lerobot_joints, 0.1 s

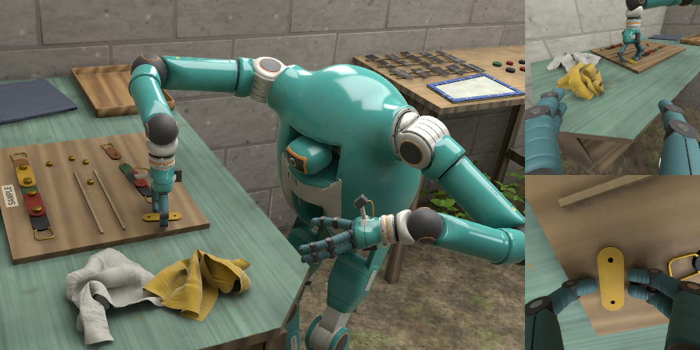R joints 101 61 -77 100 -85 84 7, 501 -164 16, -1 1 -100, -58 -82 0, 37, tips 0 -28 130, 12 26 131, -12 27 131. L joints 5 62 18 134 -74 47 -130, 400 204 104, 47 -82 -33, -88 -47 -8, 126, tips 0 75 145, 12 -74 147, -12 -74 147. Torso joints 435. Base. Camera 1355 812 850, -69 -55 -48, -66 75 9
{"right_j1.pos": 101.3, "right_j2.pos": 61.0, "right_j3.pos": -77.4, "right_j4.pos": 100.3, "right_j5.pos": -85.2, "right_j6.pos": 84.0, "right_j7.pos": 6.7, "right_grip.pos": 30, "right_thumb_x.pos": 0.0, "right_thumb_y.pos": -27.8, "right_thumb_z.pos": 129.7, "right_index_x.pos": 11.5, "right_index_y.pos": 26.2, "right_index_z.pos": 130.8, "right_middle_x.pos": -11.5, "right_middle_y.pos": 26.9, "right_middle_z.pos": 130.9, "left_j1.pos": 5.1, "left_j2.pos": 62.4, "left_j3.pos": 18.2, "left_j4.pos": 134.0, "left_j5.pos": -74.0, "left_j6.pos": 46.9, "left_j7.pos": -129.6, "left_grip.pos": 100, "left_thumb_x.pos": 0.0, "left_thumb_y.pos": 75.1, "left_thumb_z.pos": 145.4, "left_index_x.pos": 11.5, "left_index_y.pos": -74.1, "left_index_z.pos": 146.5, "left_middle_x.pos": -11.5, "left_middle_y.pos": -74.1, "left_middle_z.pos": 146.5, "t1.pos": 435.4, "forward.pos": 0.0, "left.pos": 0.0, "turn_left.pos": 0.0}

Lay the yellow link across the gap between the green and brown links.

{"right_j1.pos": 101.3, "right_j2.pos": 61.0, "right_j3.pos": -77.4, "right_j4.pos": 100.3, "right_j5.pos": -85.2, "right_j6.pos": 84.0, "right_j7.pos": 6.7, "right_grip.pos": 21, "right_thumb_x.pos": 0.0, "right_thumb_y.pos": -20.8, "right_thumb_z.pos": 129.7, "right_index_x.pos": 11.5, "right_index_y.pos": 21.2, "right_index_z.pos": 130.8, "right_middle_x.pos": -11.5, "right_middle_y.pos": 21.9, "right_middle_z.pos": 130.9, "left_j1.pos": 5.1, "left_j2.pos": 62.4, "left_j3.pos": 18.2, "left_j4.pos": 134.0, "left_j5.pos": -74.0, "left_j6.pos": 46.9, "left_j7.pos": -129.6, "left_grip.pos": 100, "left_thumb_x.pos": 0.0, "left_thumb_y.pos": 75.2, "left_thumb_z.pos": 145.4, "left_index_x.pos": 11.5, "left_index_y.pos": -74.1, "left_index_z.pos": 146.5, "left_middle_x.pos": -11.5, "left_middle_y.pos": -74.1, "left_middle_z.pos": 146.5, "t1.pos": 435.3, "forward.pos": 0.2, "left.pos": 0.1, "turn_left.pos": 0.0}
